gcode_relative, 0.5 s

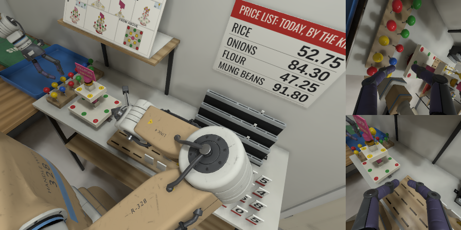R 412 4 1070, 45 62 -64, 81 -59 0, 17, tips 0 -17 146, 0 17 146. L 366 419 1003, 27 -45 -85, 56 -65 52, 35, tips 0 26 146, 0 -26 147. Base. Camera 118 -365 1617, 55 32 -77, 62 -78 12

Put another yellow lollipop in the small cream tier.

T1 G91 G1 X0.0 Y0.0 Z0.0 A0.0 B0.0 C0.0 S17.3
T2 G91 G1 X-19.8 Y33.8 Z-50.7 A8.7 B-3.3 C-0.4 S35.3
